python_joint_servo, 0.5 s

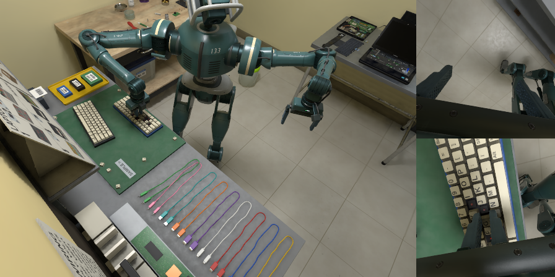R joints 96 67 -118 134 -103 83 8, 289 -280 855, -9 -16 -98, -87 49 0, 15. L joints 32 102 -16 109 105 -102 16, 322 472 1069, 0 0 -100, 0 -100 0, 110. Torso joints 374. Base. Camera 1074 210 1825, -60 -8 -80, -24 97 8
right.servo_j([1.684, 1.166, -2.063, 2.347, -1.791, 1.444, 0.141])
right.gripper.move(0.015)
left.servo_j([0.557, 1.776, -0.273, 1.905, 1.837, -1.785, 0.279])
left.gripper.move(0.110)
torso.move(0.374)
base.move(0.000, 0.000, 0.000)

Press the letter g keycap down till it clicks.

right.servo_j([1.683, 1.166, -2.063, 2.347, -1.793, 1.443, 0.142])
right.gripper.move(0.030)
